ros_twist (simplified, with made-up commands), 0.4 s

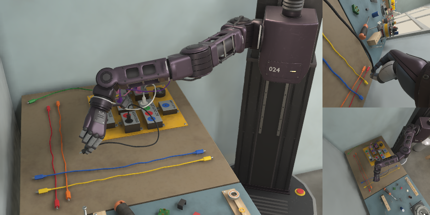R 605 -530 111, 25 -47 -85, 89 45 2, 2, tips 12 29 104, 14 49 105, 6 38 52, -9 36 47, -18 35 42. Base. Camera 1417 -104 829, -81 -21 -55, -24 97 -1

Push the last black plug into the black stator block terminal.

twist: {linear: {x: -0.089, y: -0.020, z: 0.091}, angular: {x: 0.50, y: 0.18, z: -0.46}}
gripper: {position: 0.000}
thumb: {thumb_x: 0.000, thumb_y: 0.000, thumb_z: 0.000}
index: {index_x: 0.000, index_y: 0.000, index_z: 0.000}
middle: {middle_x: 0.000, middle_y: 0.000, middle_z: 0.000}
ring: {ring_x: 0.000, ring_y: 0.000, ring_z: 0.000}
little: {little_x: 0.000, little_y: 0.000, little_z: 0.000}
cmd_vel: {linear: {x: 0.000, y: 0.000}, angular: {z: 0.000}}
